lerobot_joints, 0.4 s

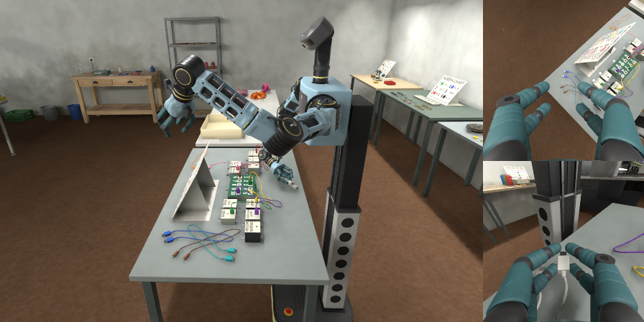R joints 17 56 -81 70 -51 79 119, 127 -250 75, -61 71 -34, 76 65 0, 5, tips 19 -11 131, 19 10 131, -19 15 133, -19 -15 133. L joints 87 57 -46 71 -88 99 -119, 575 361 593, 39 -40 -83, -71 -70 0, 40, tips 19 28 131, 19 -28 131, -19 -28 131, -19 28 131. Torso joints 900. Base. Camera 315 1235 888, 5 -90 -43, -100 -5 -2
{"right_j1.pos": 17.4, "right_j2.pos": 56.2, "right_j3.pos": -80.6, "right_j4.pos": 69.5, "right_j5.pos": -50.8, "right_j6.pos": 78.9, "right_j7.pos": 119.0, "right_grip.pos": 4, "right_thumb_x.pos": 18.6, "right_thumb_y.pos": -10.7, "right_thumb_z.pos": 131.1, "right_index_x.pos": 18.6, "right_index_y.pos": 10.3, "right_index_z.pos": 131.1, "right_middle_x.pos": -18.6, "right_middle_y.pos": 15.3, "right_middle_z.pos": 132.6, "right_ring_x.pos": -18.6, "right_ring_y.pos": -15.5, "right_ring_z.pos": 132.6, "left_j1.pos": 86.7, "left_j2.pos": 56.7, "left_j3.pos": -46.0, "left_j4.pos": 71.0, "left_j5.pos": -87.7, "left_j6.pos": 99.2, "left_j7.pos": -119.4, "left_grip.pos": 36, "left_thumb_x.pos": 18.6, "left_thumb_y.pos": 28.3, "left_thumb_z.pos": 131.3, "left_index_x.pos": 18.6, "left_index_y.pos": -28.1, "left_index_z.pos": 131.4, "left_middle_x.pos": -18.6, "left_middle_y.pos": -27.9, "left_middle_z.pos": 131.0, "left_ring_x.pos": -18.6, "left_ring_y.pos": 27.9, "left_ring_z.pos": 130.8, "t1.pos": 900.0, "forward.pos": 0.0, "left.pos": 0.0, "turn_left.pos": 0.0}

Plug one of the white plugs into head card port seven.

{"right_j1.pos": 20.4, "right_j2.pos": 72.4, "right_j3.pos": -78.4, "right_j4.pos": 93.9, "right_j5.pos": -49.4, "right_j6.pos": 77.5, "right_j7.pos": 129.3, "right_grip.pos": 4, "right_thumb_x.pos": 18.6, "right_thumb_y.pos": -10.8, "right_thumb_z.pos": 131.4, "right_index_x.pos": 18.6, "right_index_y.pos": 10.6, "right_index_z.pos": 131.3, "right_middle_x.pos": -18.6, "right_middle_y.pos": -5.2, "right_middle_z.pos": 123.6, "right_ring_x.pos": -18.6, "right_ring_y.pos": 5.1, "right_ring_z.pos": 123.6, "left_j1.pos": 86.6, "left_j2.pos": 56.7, "left_j3.pos": -46.0, "left_j4.pos": 71.0, "left_j5.pos": -87.7, "left_j6.pos": 99.2, "left_j7.pos": -119.4, "left_grip.pos": 36, "left_thumb_x.pos": 18.6, "left_thumb_y.pos": 28.3, "left_thumb_z.pos": 131.3, "left_index_x.pos": 18.6, "left_index_y.pos": -28.1, "left_index_z.pos": 131.4, "left_middle_x.pos": -18.6, "left_middle_y.pos": -27.8, "left_middle_z.pos": 131.4, "left_ring_x.pos": -18.6, "left_ring_y.pos": 27.6, "left_ring_z.pos": 131.0, "t1.pos": 900.0, "forward.pos": 0.0, "left.pos": 0.0, "turn_left.pos": 0.0}
